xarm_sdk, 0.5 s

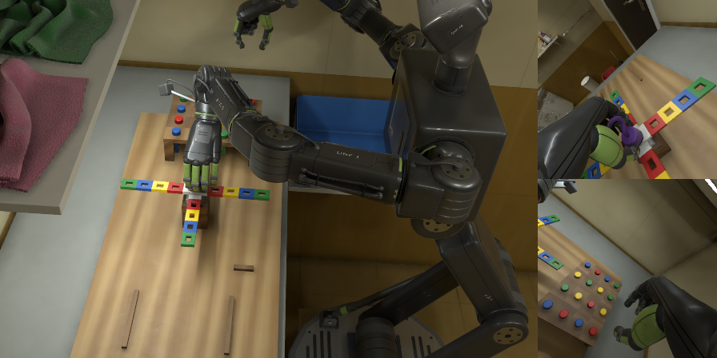R 420 -354 278, 0 0 -100, 100 0 0, 21, tips 15 21 125, 15 72 125, 6 43 74, -10 40 66, -21 39 59. L 522 3 141, 1 1 -100, -13 -99 -2, 28, tips 15 -26 125, 21 -69 126, 4 -68 126, -13 -67 122, -28 -69 109. Base. Camera 388 1103 1161, -2 -74 -67, -100 -3 6
right.set_servo_cartesian([420.2, -354.0, 278.4, -179.9, -0.1, 90.0])
right.set_gripper_position(187)
right.move_thumb(15.0, 21.4, 124.5)
right.move_index(15.4, 71.6, 125.0)
right.move_middle(6.2, 43.4, 73.9)
right.move_ring(-9.8, 40.2, 66.1)
right.move_little(-20.7, 39.2, 59.5)
left.set_servo_cartesian([522.3, 3.0, 140.7, -179.1, -0.2, -7.5])
left.set_gripper_position(247)
left.move_thumb(15.1, -25.5, 124.6)
left.move_index(20.7, -69.2, 125.9)
left.move_middle(4.0, -67.7, 125.5)
left.move_ring(-12.7, -67.1, 121.8)
left.move_little(-27.6, -69.1, 109.2)
base.move(0.0, 0.0, 0.0)

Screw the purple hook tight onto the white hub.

right.set_servo_cartesian([420.1, -353.9, 278.5, -179.9, -0.1, 90.0])
right.move_thumb(15.1, 21.2, 123.9)
right.move_index(15.4, 71.8, 125.0)
right.move_middle(5.9, 43.5, 74.7)
right.move_ring(-10.1, 40.3, 66.6)
right.move_little(-20.4, 39.2, 59.6)
left.set_servo_cartesian([524.4, 2.0, 139.5, -179.3, -0.2, -42.4])
left.set_gripper_position(78)
left.move_thumb(17.1, -50.9, 114.9)
left.move_index(20.8, -54.2, 120.8)
left.move_middle(3.8, -62.0, 122.3)
left.move_ring(-12.6, -64.9, 121.7)
left.move_little(-27.6, -66.7, 109.2)
